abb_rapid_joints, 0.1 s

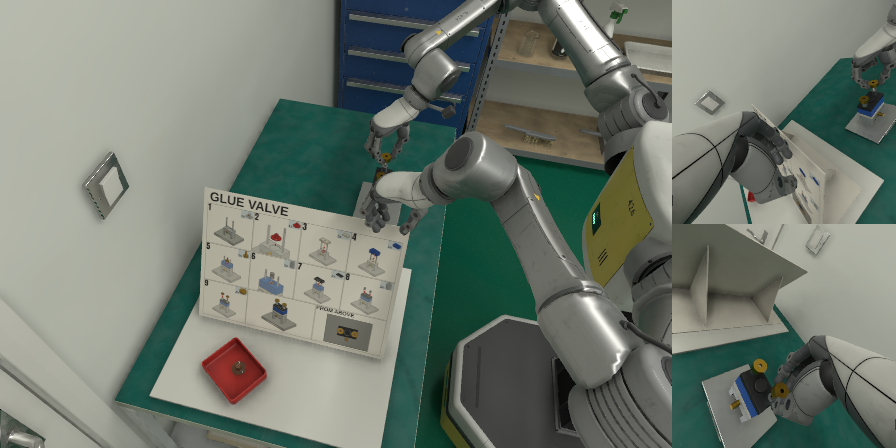R joints 111 70 -110 106 -86 36 -151, 607 -165 175, 0 0 -100, 87 50 0, 17, tips 16 33 134, 26 66 135, 7 65 135, -12 47 60. L joints 114 80 -88 134 85 -64 66, 551 171 317, 0 0 -100, -95 30 0, 24, tips 15 -30 134, 25 -71 135, 6 -71 135, -11 -72 131. Torso joints 642. Base. Camera 537 729 963, 13 -63 -77, -97 -23 2
T_ROB_R: MoveAbsJ [110.9,70.1,-110.4,105.8,-85.6,36.0,-150.8], vmax, fine, tool0;
T_ROB_R: g_MoveTo 16.6;
T_ROB_R: Set_thumb [15.6,32.8,134.1];
T_ROB_R: Set_index [26.1,65.9,135.0];
T_ROB_R: Set_middle [6.8,65.3,135.2];
T_ROB_R: Set_ring [-11.5,46.8,60.0];
T_ROB_L: MoveAbsJ [114.1,79.8,-87.9,134.3,85.1,-64.1,66.3], vmax, fine, tool0;
T_ROB_L: g_MoveTo 24.3;
T_ROB_L: Set_thumb [15.3,-30.5,133.9];
T_ROB_L: Set_index [25.1,-70.8,135.1];
T_ROB_L: Set_middle [6.3,-71.2,134.9];
T_ROB_L: Set_ring [-11.2,-72.1,131.3];
Set_torso [642.2];
Set_base [0.0,0.0,0.0];

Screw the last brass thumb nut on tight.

T_ROB_R: MoveAbsJ [110.6,69.9,-110.4,105.6,-85.8,35.9,-150.8], vmax, fine, tool0;
T_ROB_R: g_MoveTo 2.1;
T_ROB_R: Set_thumb [17.3,48.1,129.3];
T_ROB_R: Set_index [24.5,57.6,132.1];
T_ROB_R: Set_middle [6.5,57.9,132.2];
T_ROB_R: Set_ring [-11.5,46.9,60.0];
T_ROB_L: g_MoveTo 24.1;
T_ROB_L: Set_thumb [15.6,-30.4,133.9];
T_ROB_L: Set_index [25.0,-71.2,135.1];
T_ROB_L: Set_ring [-11.2,-71.6,131.2];
